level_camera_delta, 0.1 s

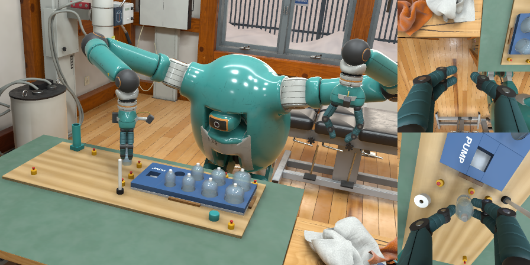R -195 599 1329, -1 100 -1, 13 -1 -99, 25, tips 0 -22 144, 12 21 146, -12 20 146. L 430 447 1192, 0 100 -1, -92 0 39, 24, tips 0 21 146, 12 -20 147, -12 -20 147. Base. Camera 690, 2 36 93, 100 -6 0

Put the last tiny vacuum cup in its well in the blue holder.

R553497494500500499485t500511496i500490497m500492498 L500500500500500500501t500500500i500500500m500500500 B500500500
